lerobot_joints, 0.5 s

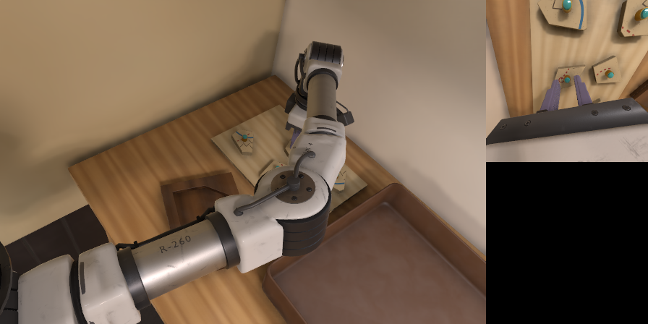R joints 24 95 -99 63 -82 84 110, 888 77 851, 1 0 -100, -95 -31 -1, 28. Torso joints 599. Base. Camera 323 -242 1530, 48 40 -78, 73 -68 10
{"j1.pos": 24.2, "j2.pos": 95.0, "j3.pos": -99.1, "j4.pos": 62.9, "j5.pos": -81.7, "j6.pos": 83.8, "j7.pos": 109.8, "grip.pos": 25, "t1.pos": 599.1, "forward.pos": 0.0, "left.pos": 0.0, "turn_left.pos": 0.0}

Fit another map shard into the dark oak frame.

{"j1.pos": 24.1, "j2.pos": 93.7, "j3.pos": -99.9, "j4.pos": 62.8, "j5.pos": -82.5, "j6.pos": 82.5, "j7.pos": 109.9, "grip.pos": 25, "t1.pos": 599.1, "forward.pos": 0.0, "left.pos": 0.0, "turn_left.pos": 0.0}
